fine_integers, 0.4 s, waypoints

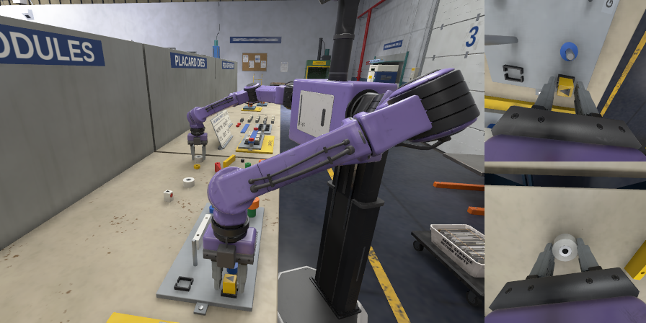R 475 -452 883, 0 0 -100, -97 24 0, 44. L 526 372 899, 0 0 -100, -90 43 0, 38. Base. Camera 624 745 1307, -29 -89 -35, -95 30 2
47464,-45243,88273,19367,-24726,-19,4380,52577,37198,89905,-16704,26564,-53,3820,0,0,0

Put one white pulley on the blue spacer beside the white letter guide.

47461,-45260,88460,19368,-24726,-21,3383,52615,37097,90472,-16724,26610,36,3873,-1,0,8
